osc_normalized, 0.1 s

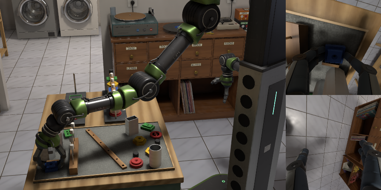R 384 -303 730, 50 -13 -86, 83 -22 51, 126, tips 0 -75 146, 12 74 147, -12 74 147. L 189 902 846, 0 -1 -100, 40 92 -1, 45, tips 0 34 146, 12 -28 147, -12 -28 147. Base. Camera -963 1337 1717, 71 -55 -44, -62 -79 -1

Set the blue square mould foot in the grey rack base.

[0.000, 0.000, 0.000, 0.000, 0.000, 0.000, -1.00, 0.000, 0.000, 0.000, 0.000, 0.000, 0.000, 0.000, 0.000, 0.000, 0.000, -0.001, 0.044, 0.000, 0.000, 0.000, 0.54, 0.000, -0.043, -0.012, 0.000, 0.029, -0.005, 0.000, 0.029, -0.005, 0.000, 0.000, 0.000]
